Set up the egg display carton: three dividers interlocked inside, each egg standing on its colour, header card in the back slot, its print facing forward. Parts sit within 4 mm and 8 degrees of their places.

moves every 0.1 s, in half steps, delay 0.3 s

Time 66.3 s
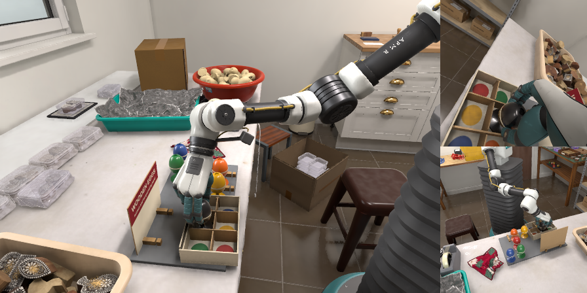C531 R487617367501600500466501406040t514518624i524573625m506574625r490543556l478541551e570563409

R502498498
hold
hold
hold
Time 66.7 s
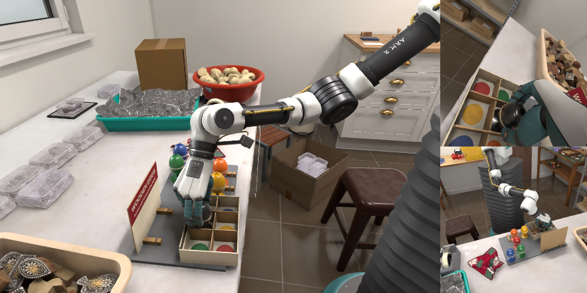C531 R487619367501600500466500406040t514518624i524573625m506574625r490543556l478541551e570563408

Rt501507499i500497499m500497499
Rt500501500i500499500m500499500
R504494501t500498500i500502500m500502500
R504490501t500496500i500504500m500504500
R504474501t500492500i500510500m500509500r500499502l500499501
R504454501500502500500r501497503l501497503
R505434507500506500500t501496500r500498506l501498505
R508424518500514500500t501500500i500501500r500499504
R511438535500524500500l500500502
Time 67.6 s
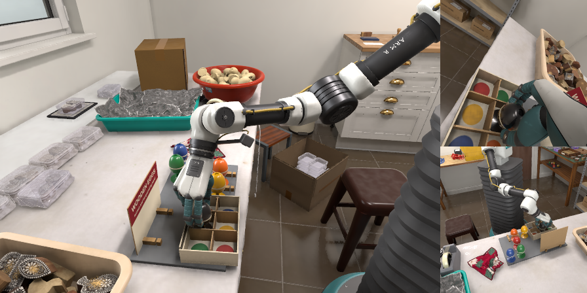C531 R487617367501600500465501406050t514513624i524578625m506578625r490543556l478541551e570563409

R516462547500534500500r500500502l500501503
R519486553500540500500r500500502
R520498556500542500500r500500502
R518504555500540500500r500500502l500500502
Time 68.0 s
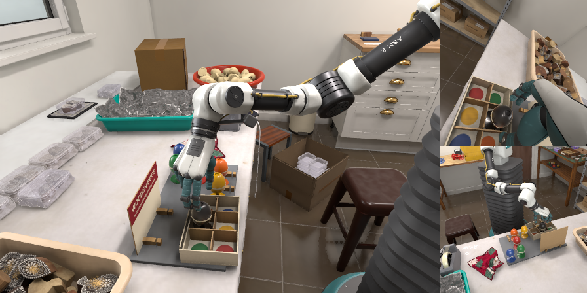C531 R488605371501600500457501410058t515510624i524583625m506583625r490541561l479539556e571562417

R519506553500540502500r500500502
R519506553502542502500r500500502
R519506553502542500500
R517506551500540500500
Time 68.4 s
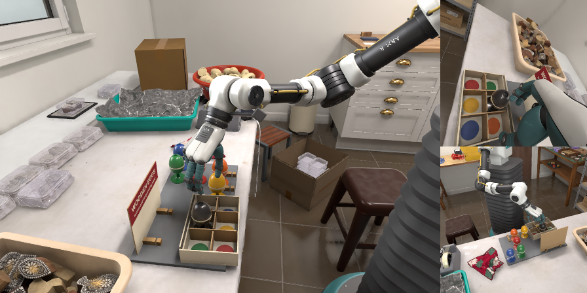C531 R491604382501600500435501424058t515510624i524583625m506583625r490540564l478540559e579561432

R514506546500534500500
R513506536500526500500
R509504523500518500500
R506502511500510500500
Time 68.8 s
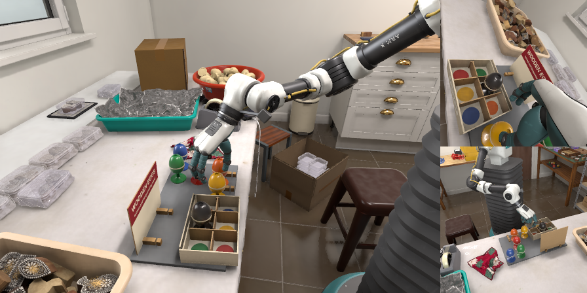C531 R495606392500600500416500445058t515510624i524583625m506583625r490540566l478540560e585558444

hold
hold
hold
hold
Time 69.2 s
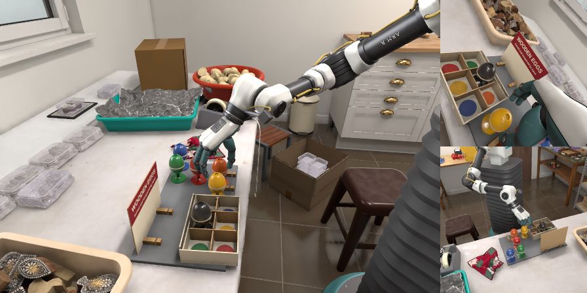C531 R496607398500600500410500457058t515510624i524583625m506583625r490540566l478540560e588555449

R502516498
R502534498
R502546498
R500544498
R500536498
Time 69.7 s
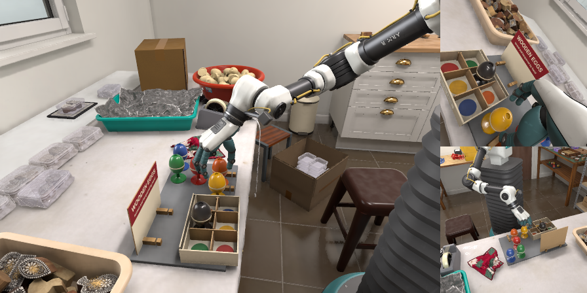C531 R496609398500600500410500457058t515510624i524583625m506583625r490540566l478540560e588556449

R500528498
R500514498
hold
R502498498
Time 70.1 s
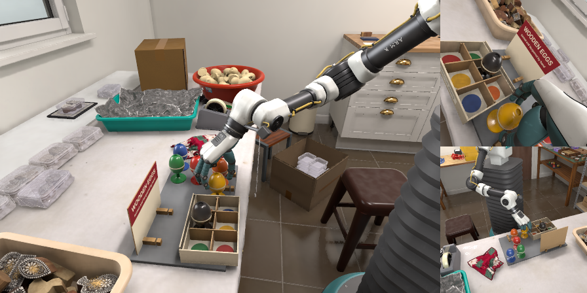C531 R496618398500600500410500457058t515510624i524583625m506583625r490540566l478540560e590562443

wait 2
Rt500506500i500495500m500495500
hold
Ri500495500m500495500
Rt500504500i500495500m500495500
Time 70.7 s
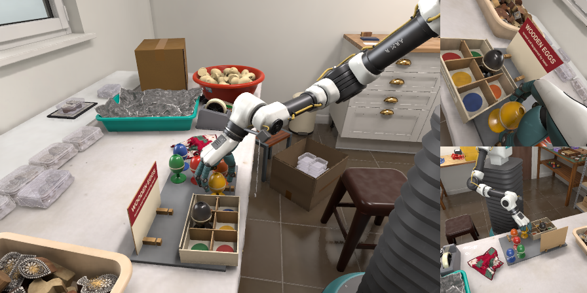C531 R496619398500600500410500457058t515510624i524583625m506583625r490540566l478540560e591563442

Rt500504500i500495500m500495500
Ri500495500m500495500
Rt500499500i500498500m500501500
Rt500504500i499498500m500499500
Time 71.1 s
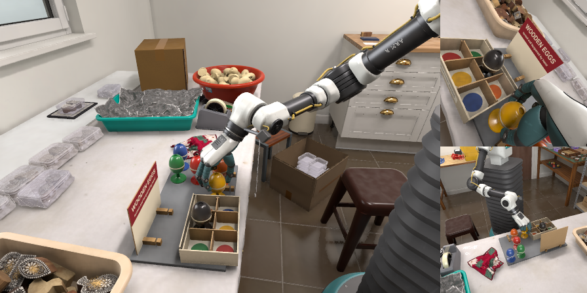C531 R496619398500600500410500457045t515517624i524576625m506576625r490540566l478540560e591563442

Rt500510499i499497499m500497499r500500497l501500498
Rt501514498i499495499m500494499
R500484498i500494499r500500497l501500497
R500464498t501513498i499492499m500492498r500500497
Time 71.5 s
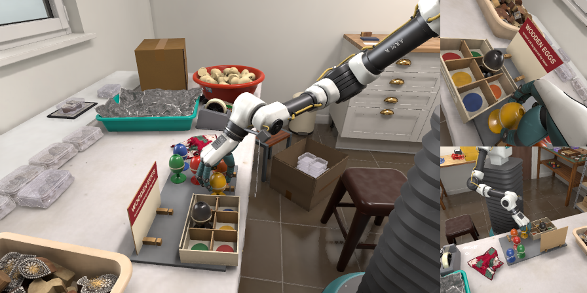C531 R496619398500600500410500457043t515517624i524574626m506575625r490540566l478540560e591563442

R500438498l501500498
R502422498r500500497l501500498
R505416487500492500500l500500498
R507426471502480500500r500501497l500500498
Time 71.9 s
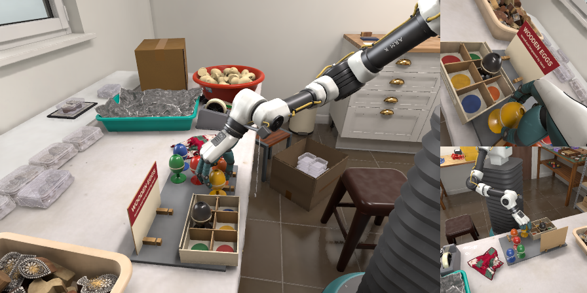C531 R496615398500600500410500457040t515519624i524574625m506574625r490540562l479540556e590562443

R510446453500468500500
R511466443500460500500r500501498l500501498
R512480437500458500500
R512486435500456500500i500493499r499501498l500501498
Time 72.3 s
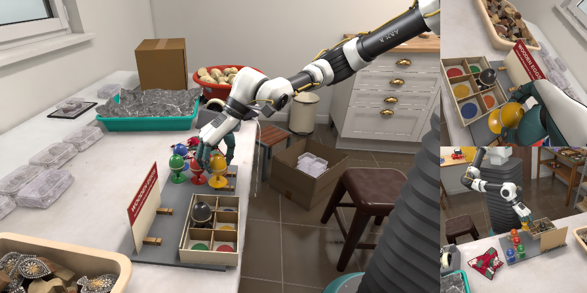C531 R497601395500600500413500450040t515519624i524573625m506574625r490541559l479540554e586553450

R512488435500456500500
R512486437500456500500
R514488438500456500500
R513488439500456500500
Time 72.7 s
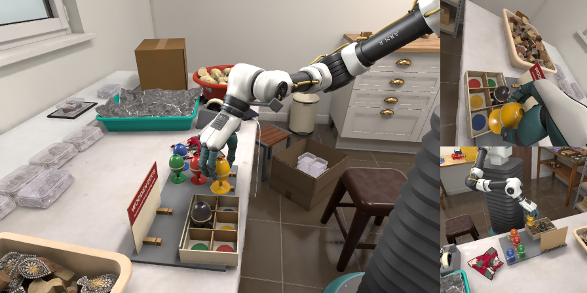C531 R499598383500600500431500428040t515519624i524573625m506574625r490542557l478541552e583556445

R513506443500460500500
R508534457500470500500
R507554471500480498500
R505552487
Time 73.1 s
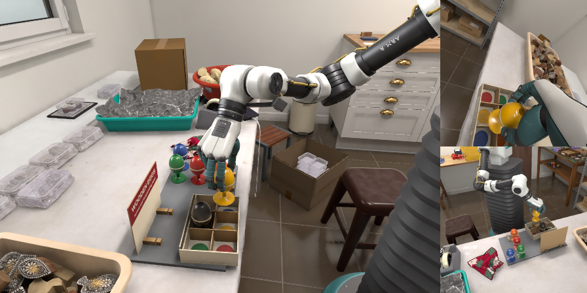C531 R501596371500600500455500411040t515519624i524573626m506574625r490542556l478541551e579562433

R503534497
hold
R502500500
hold
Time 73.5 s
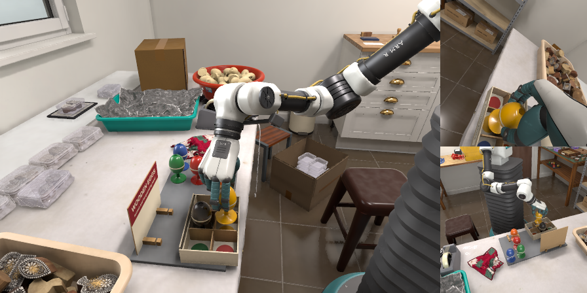C531 R502606366501600501466501406040t515519624i524573626m506574625r490542556l478541551e579567423

hold
R502500500
R504504501
R504506501
R504508499
R502508498
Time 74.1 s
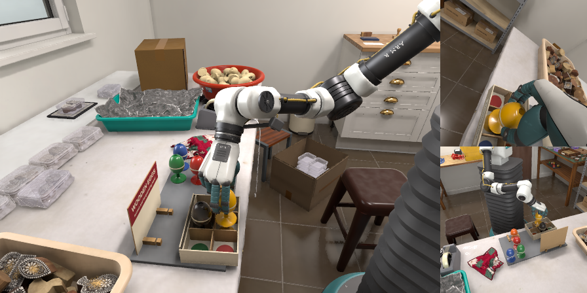C531 R502607366500600501466501406040t515519624i524573626m506574625r490542556l478541551e580567422

R502508498
R502506500
R502508500t502514498m499494499r500501500l500501499
R502508498
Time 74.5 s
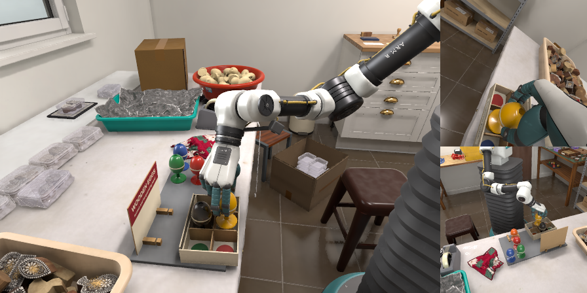C531 R502609366501600501466501406040t515519624i524573626m506574625r490542556l478541551e580568422

R502508498
R502508498
R502508498
R502508498
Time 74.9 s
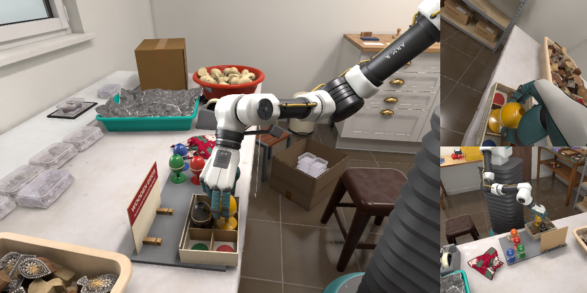C531 R502612366501600501466501406040t516519625i524573626m506574625r490542556l478542551e581568421

R502508498
R502508500
R502510500
R502508500
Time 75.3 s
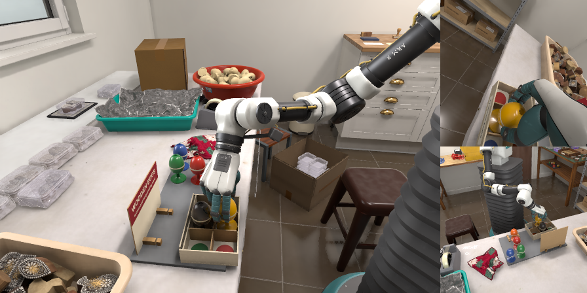C531 R502614366501600501466501406040t516519625i524573626m506574625r490543556l478542551e581569420

R502508498
R502508498500500500500
R502508498
R502506498
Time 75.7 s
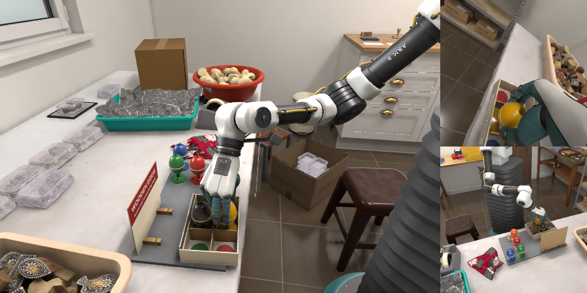C531 R502616366501600501466501406040t516519625i524573626m506574625r490543556l478542551e582569419

hold
R502496498
hold
Rt500513497m501494498
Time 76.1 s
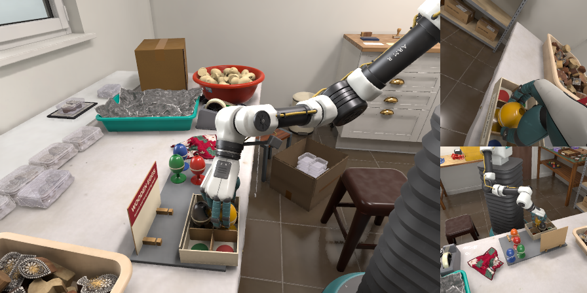C531 R502618366501600500466501406040t516519625i524573626m506574625r490543556l478542551e582570419

hold
hold
R502496500
Rt500510499i499494499m500495499
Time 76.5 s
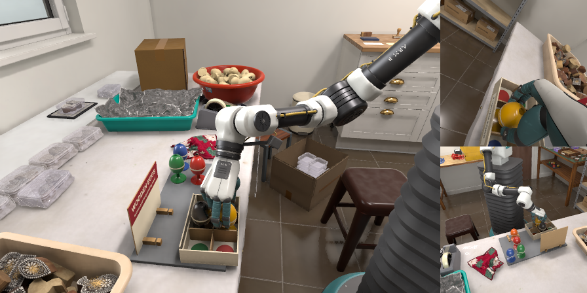C531 R502618366501600500466501406040t516519624i524573626m506574625r490543556l478542551e582570419

Rt500504500i499498500m500498500
R500494498t500499500i500501500m500501500
Rt500497500i500503500m500503500
R502490498t500496500i500505500m500505500
R502476500t500492500i500510500m500509500r500499504l500499501
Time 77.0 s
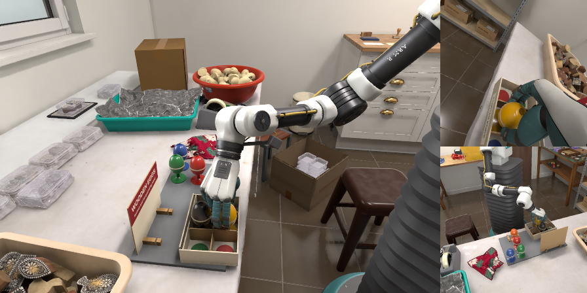C531 R502618366501600500466501406041t515518624i524573626m506574625r490543556l478542551e582570419

R502456502t500494500i500508500m500506500l501498505
R497438512500504500500i499504500r500497504l501498504
R492430525500508500500t500499500r500499505l501499506
R482438551500514500500r500499505
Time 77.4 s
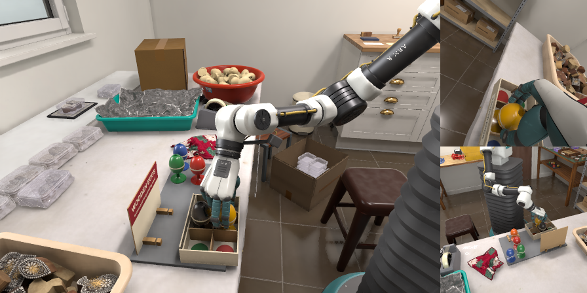C531 R502617366501600500466501406051t515514624i524579626m506580626r490542557l478542551e582570419

R473456574500520500500r500500504l500499504
R466480591500526500500l500500502
R462496598500528500500r500500501l500500501
R459504602500528500500r500500501
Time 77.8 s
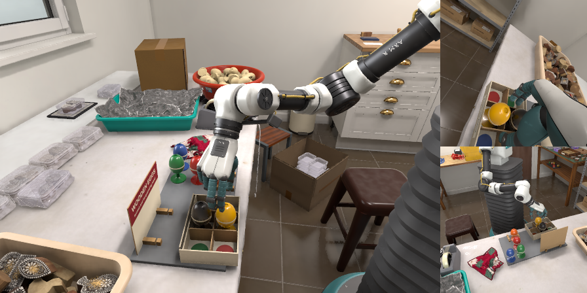C531 R500605371500600501461501408059t515510624i524583626m507583625r490540563l479540557e579565427

R459506602500528500500
R461506600500528502500
R462508598500528502500
R465506595500528502500
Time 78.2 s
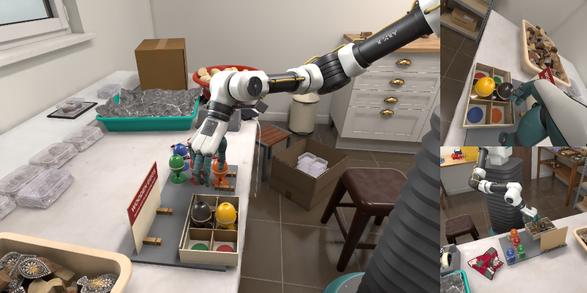C531 R493603390501600500445501416059t515510624i524583626m507583625r490540566l478539559e578555441

R467506585500526500500
R475504564502518500500
R482504545502514500500
R492502525
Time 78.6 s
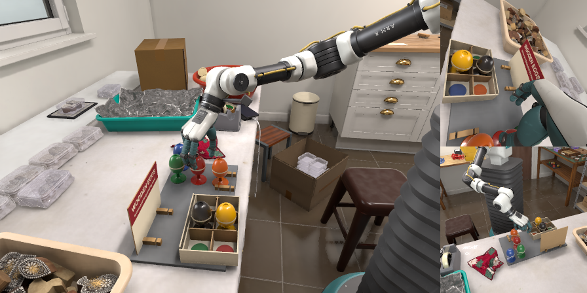C531 R485605409500600499431500428059t515510624i524583626m507583625r490540566l478539559e577547449

hold
hold
hold
hold
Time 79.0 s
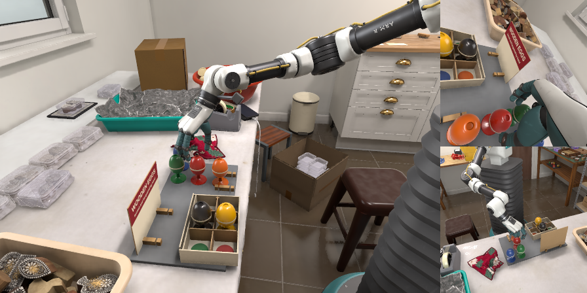C531 R481607420500600500423500436059t515510624i524583626m507583625r490540566l478539559e576545449

hold
hold
R503496497
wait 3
R502514498
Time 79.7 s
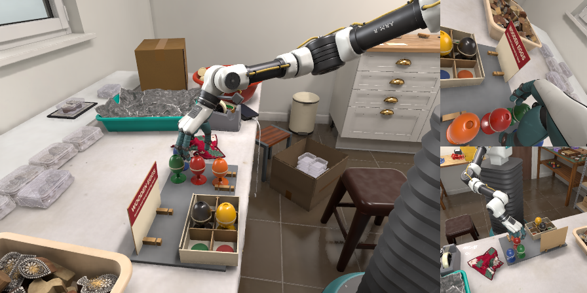C531 R481607420500600500424500436059t515510624i524583626m507583625r490540566l478539559e576545449

R502532498
R502544498
R502542498
R502538498
R502528498
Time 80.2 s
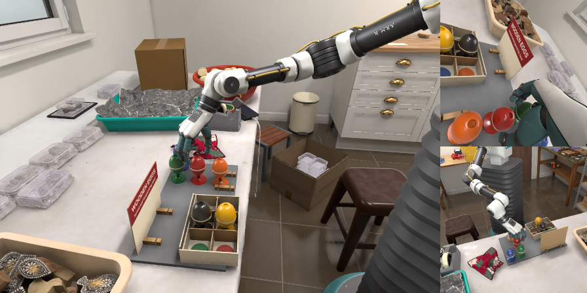C531 R481611420500600500424500436059t515510624i524583626m507583625r490540566l478539559e576547447

R502514498
hold
hold
hold
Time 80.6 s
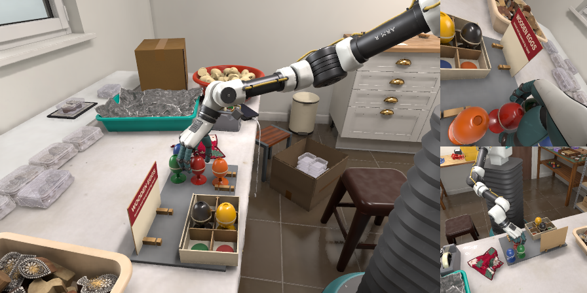C531 R481619420500600500424500436059t515510624i524583626m507583625r490540566l478539559e576552443

hold
Rt500505500i500496500m500495500
hold
Rt500505500i500496500m500495500
Rt500504500i500495500m500495500
Rt500504500i500495500m500495500
Rt500504500i500494500m500495500
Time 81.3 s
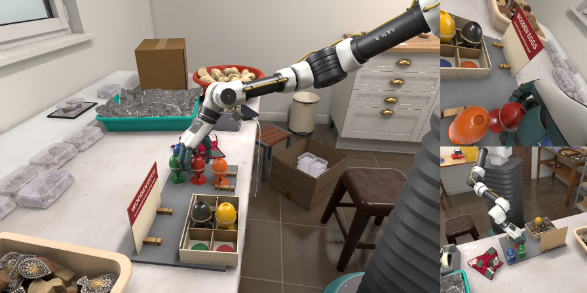C531 R481619420500600500424500436052t515513624i523580626m506580626r490540566l478539559e576552442

Rt500504500i500494500m500494500
Rt500500499i500498500m500499500
Rt500506499i500497499m500498499r500500499
Rt501512498i500496498m500496498r500500497l501500498
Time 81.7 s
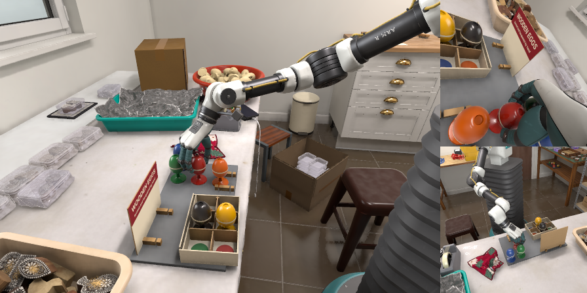C531 R481619420500600500424500436043t515517625i524574626m506574626r490540566l478539559e576552442

R502492498t501515498i499494499m500494498
R503474497i499494499r500500497l501501497
R504452491i499493499m500494498r500500497
R510436472l500500498
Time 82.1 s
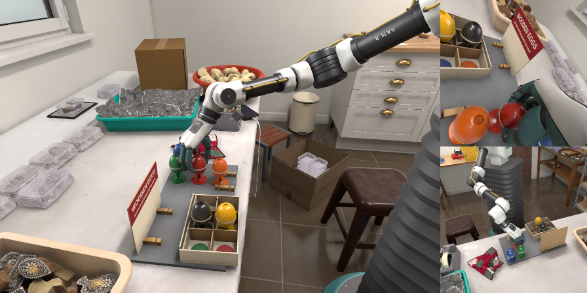C531 R481619420500600500424500436041t515518624i524573625m506573625r490540564l479539558e576552442

R518432449r500500497l500500498
R526440422
R531450405r500501497l500501498
R534460395
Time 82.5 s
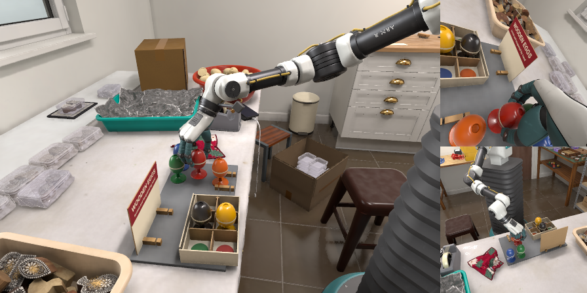C531 R482611416500600500424500436040t515518624i524573625m507573625r490540561l479540555e577549446

R534462391r500501498l500501498
R532460392
R532460392
R532460392r500501499l500501499
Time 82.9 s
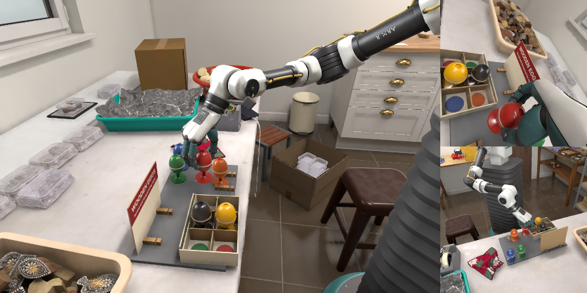C531 R487602398500600500423500436040t515518624i524573625m507573625r490541558l478541553e579551446

R532462392
R532464392
R534472395r499501499
R532496401
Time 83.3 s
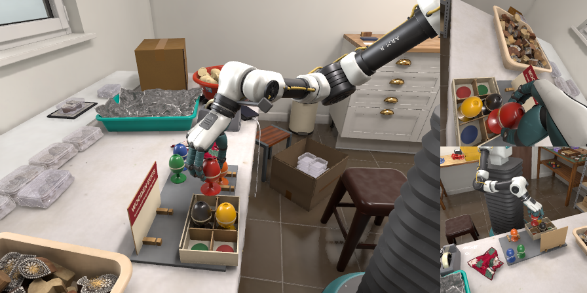C531 R493594377500600500423500436040t515518624i524573625m507573625r490541557l478542552e580561434

R527524414
R519556441500500500500
R512570466
R507566489
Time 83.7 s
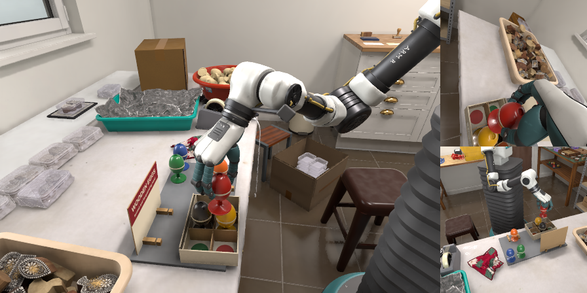C531 R499592357500600500423500436040t515518624i524573625m507573625r490542556l478542551e581571411

R503548497
R502524500
hold
hold
